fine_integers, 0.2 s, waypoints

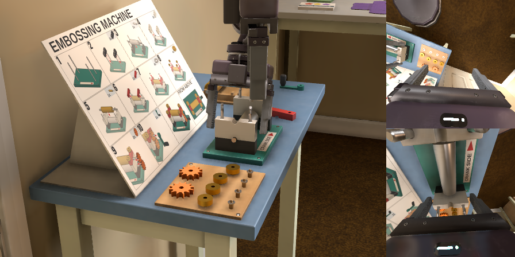R 456 173 65, 11 36 -93, -96 29 0, 94. L 433 421 242, 0 0 -100, 0 100 0, 110. Base. Camera 470 1179 484, 6 -92 -39, -100 -6 -2
45607,17279,6507,-16780,22582,3279,9404,43296,42072,24240,-14,-31400,30,11000,0,0,0

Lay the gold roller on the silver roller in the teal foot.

45654,17189,6565,-16775,22578,3290,9404,43299,42045,24217,-10,-31410,17,11000,1,-1,0
